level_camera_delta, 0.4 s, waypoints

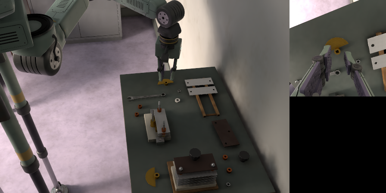R 76 699 859, 0 100 0, 98 0 -22, 26. Base. Camera 1528, -1 69 73, 100 1 0

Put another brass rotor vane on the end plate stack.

R499525500500500500483 B500500500
